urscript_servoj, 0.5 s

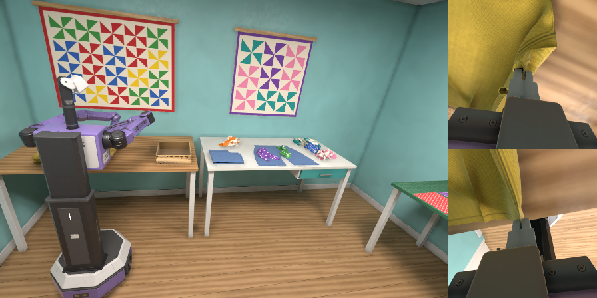R joints 112 35 66 139 -66 -74 123, 288 -50 88, 0 11 -99, -5 -99 -11, 2. L joints 105 -15 54 41 96 100 -150, 575 -57 117, -3 11 -99, 23 -97 -12, 4. Torso joints 709. Base. Camera -1315 -672 881, 90 -18 -39, -15 -98 9
servoj([1.9624, 0.6041, 1.1578, 2.4186, -1.1462, -1.2986, 2.1527]) # right
rq_move(250) # right
servoj([1.8333, -0.2681, 0.9435, 0.7157, 1.6835, 1.7441, -2.6144]) # left
rq_move(244) # left
set_torso([0.709])
set_base([0.000, 0.000, 0.0000])

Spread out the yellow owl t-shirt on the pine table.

servoj([1.9582, 0.6754, 1.1475, 2.4516, -1.1685, -1.2900, 2.1175]) # right
rq_move(255) # right
servoj([1.7875, -0.3723, 0.9062, 0.5485, 1.6665, 1.8263, -2.7131]) # left
rq_move(239) # left
set_base([0.000, 0.000, -0.0001])
